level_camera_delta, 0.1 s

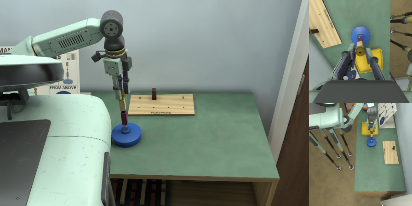R -143 612 875, 0 100 0, -31 0 -95, 28. Base. Camera 830, -2 61 80, 100 4 0

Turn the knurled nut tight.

R500500500500500500473 B500500500
